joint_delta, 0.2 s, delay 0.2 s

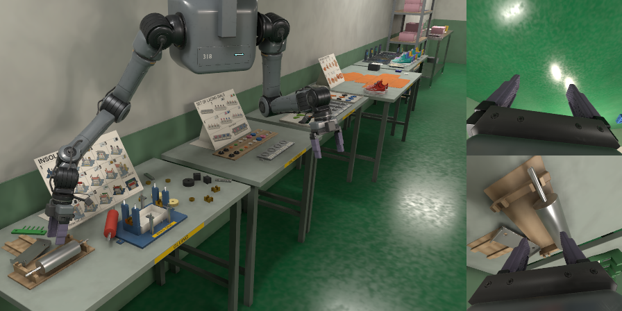R joints -24 22 43 71 -31 -43 70, 190 -684 93, 17 -30 -94, 96 26 9, 62. L joints -11 6 0 126 1 -95 0, 417 279 328, 34 8 -94, 2 100 9, 94. Torso joints 716. Base. Camera 1536 -730 908, -81 44 -38, 46 89 2

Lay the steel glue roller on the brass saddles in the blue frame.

R506544388475592555390500 B500500500
